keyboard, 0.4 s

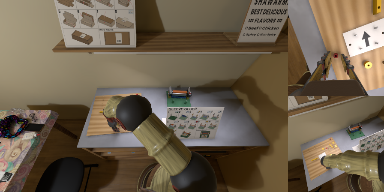R -221 885 345, -1 100 0, 16 0 99, 36. Base. Camera 931, 0 79 61, 100 0 0

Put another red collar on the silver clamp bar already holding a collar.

> f11
